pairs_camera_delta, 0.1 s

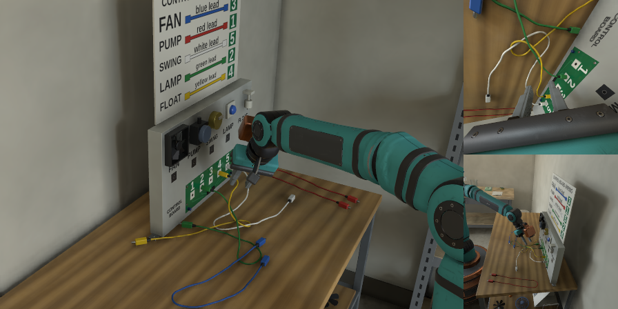R 23 70 1402, -33 57 75, -94 -20 -26, 32. Base. Camera 778, 4 -90 -43

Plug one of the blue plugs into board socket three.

position x=-3 y=+7 z=-27 rotation rx=-1.0 ry=+11.7 rz=+2.1 | base forward=+0 left=+0 turn_left=+0.0
